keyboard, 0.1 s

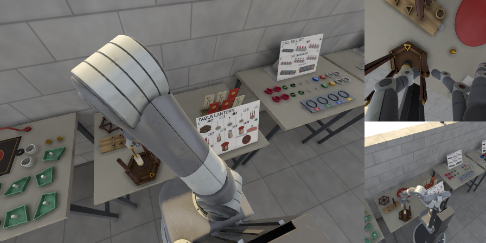R -224 720 390, 4 100 5, 65 -6 75, 30, tips 0 -28 175, 30 123 158, 0 25 178, -30 122 159. Base. Camera 1680, 0 81 58, 100 0 0

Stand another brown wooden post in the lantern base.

> a3 r12 w2 z3 middle 0 1 0
